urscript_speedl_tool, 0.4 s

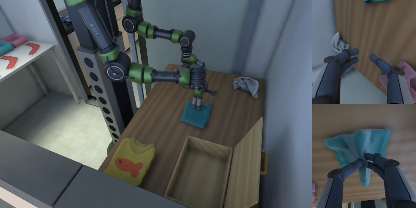R 170 732 731, -1 100 -3, -45 -3 -89, 1, tips 0 -9 142, 12 9 144, -12 9 144. L 220 698 971, 61 77 -20, -73 64 25, 25, tips 0 22 145, 12 -20 147, -12 -20 146. Base. Camera 813, -5 69 72, 100 7 0

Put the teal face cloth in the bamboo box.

speedl(in_tool([0.002, 0.005, -0.071, -0.03, 0.00, 0.00]), a=5) # right
rq_move(255) # right
set_thumb([0.000, 0.000, 0.000]) # right
set_index([0.000, 0.000, 0.000]) # right
set_middle([0.000, 0.000, 0.000]) # right
speedl(in_tool([0.000, 0.000, 0.000, 0.00, 0.00, 0.00]), a=5) # left
rq_move(205) # left
set_thumb([0.000, 0.000, 0.000]) # left
set_index([0.000, 0.000, 0.000]) # left
set_middle([0.000, 0.000, 0.000]) # left
set_base([0.000, 0.000, 0.000])
